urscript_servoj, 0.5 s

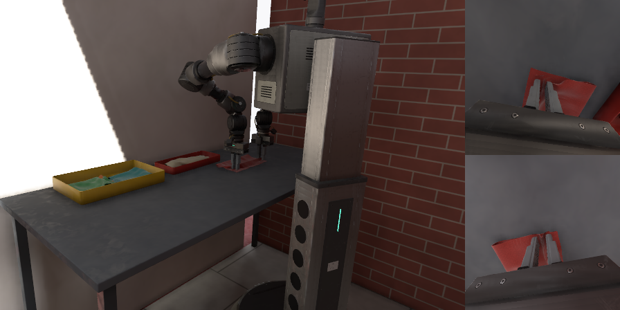R joints 82 7 -124 79 -54 -1 44, 517 -106 18, -1 1 -100, -87 -49 0, 16. L joints 79 11 -121 103 -59 -18 120, 404 99 17, 0 -2 -100, 87 49 -1, 12. Torso joints 801. Base. Camera -905 758 448, 87 -43 -25, -43 -90 4
servoj([1.4331, 0.1309, -2.1598, 1.3866, -0.9401, -0.0171, 0.7766]) # right
rq_move(219) # right
servoj([1.3748, 0.1885, -2.1086, 1.8024, -1.0292, -0.3158, 2.0913]) # left
rq_move(228) # left
set_torso([0.801])
set_base([0.000, 0.000, 0.0000])

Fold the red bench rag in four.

servoj([1.4499, 0.1507, -2.1508, 1.4367, -0.9517, -0.0305, 0.7965]) # right
rq_move(191) # right
servoj([1.3952, 0.1807, -2.1126, 1.8327, -1.0347, -0.3111, 2.1260]) # left
rq_move(200) # left
set_base([0.000, 0.000, -0.0005])
